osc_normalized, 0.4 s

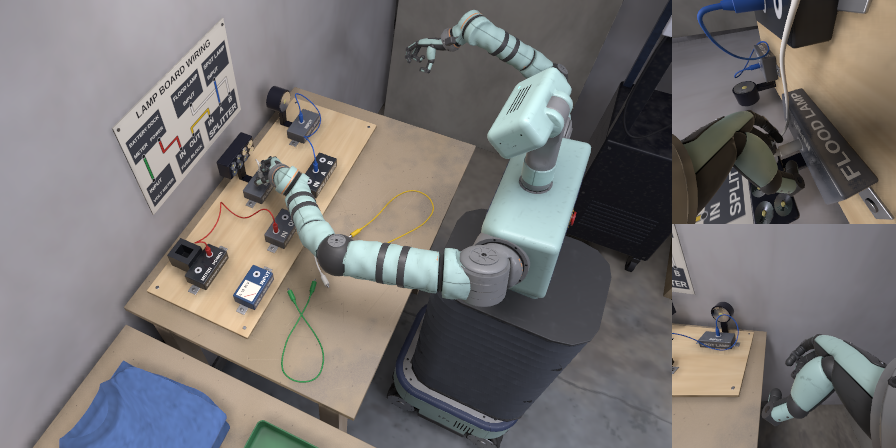R 469 -401 1082, 23 52 -82, 91 -41 0, 24, tips 13 14 90, 13 65 92, 5 36 62. L 744 58 944, 80 18 -57, -25 97 -3, 19, tips 14 -18 91, 14 -63 91, 6 -36 58. Base. Camera 93 855 2120, 26 -51 -82, -89 -45 0

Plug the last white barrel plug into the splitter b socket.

[0.000, 0.000, 0.000, 0.000, 0.000, 0.000, 0.40, 0.000, 0.000, 0.000, 0.000, 0.000, 0.000, 0.000, 0.000, 0.000, -0.261, 0.040, 0.270, -0.133, 0.065, 0.107, 0.42, -0.006, 0.035, -0.002, -0.002, -0.027, -0.002, 0.000, -0.001, 0.008, 0.000, 0.000, 0.000]
